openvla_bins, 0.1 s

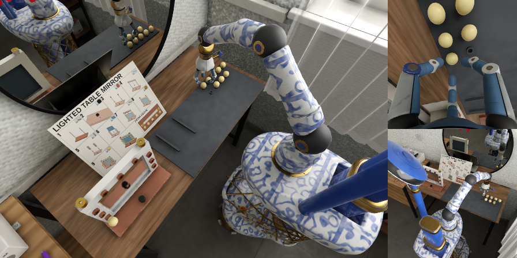R 52 -257 1107, 0 51 86, 11 86 -51, 40, tips 0 -28 147, 24 14 147, -24 14 147. Base. Camera 905, 0 -51 -86

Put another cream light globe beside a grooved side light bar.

128 128 128 128 128 128 72 128 128 128 128 128 128 128 128 128 128 127 128
